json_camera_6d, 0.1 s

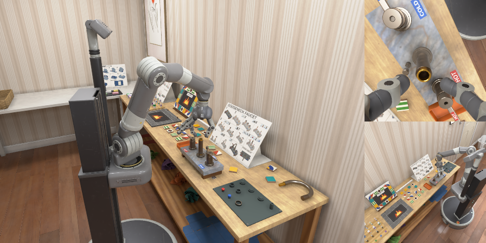R 107 70 1424, -3 92 39, -99 -8 11, 42, tips 0 -34 176, 30 123 158, 0 31 178, -30 125 157. Base. Camera 822, -1 -92 -39
{"arm": {"position": [0.107, 0.070, 1.424], "rotation": [-0.131, 0.383, -0.914, -0.991, -0.079, 0.109], "gripper": 0.042, "thumb": [0.000, -0.034, 0.176], "index": [0.030, 0.123, 0.158], "middle": [0.000, 0.031, 0.178], "ring": [-0.030, 0.125, 0.157]}, "base": [0.000, 0.000, 0.000]}

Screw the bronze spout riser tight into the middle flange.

{"arm": {"position": [0.107, 0.074, 1.426], "rotation": [-0.135, 0.384, -0.914, -0.990, -0.082, 0.112], "gripper": 0.042, "thumb": [0.000, -0.034, 0.176], "index": [0.030, 0.125, 0.156], "middle": [0.000, 0.031, 0.178], "ring": [-0.030, 0.124, 0.157]}, "base": [0.000, 0.000, 0.000]}
